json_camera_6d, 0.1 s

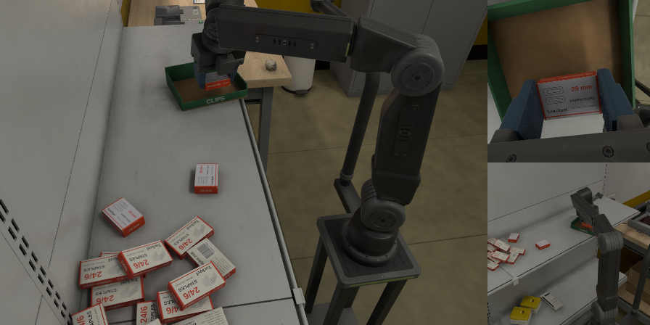R -62 -186 824, -17 45 88, 91 -26 31, 55. Camera 474, 2 -74 -68
{"arm": {"position": [-0.062, -0.186, 0.824], "rotation": [-0.371, -0.855, 0.362, 0.912, -0.263, 0.313], "gripper": 0.055}}

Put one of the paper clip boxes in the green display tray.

{"arm": {"position": [-0.063, -0.170, 0.839], "rotation": [-0.365, -0.857, 0.364, 0.916, -0.259, 0.308], "gripper": 0.045}}
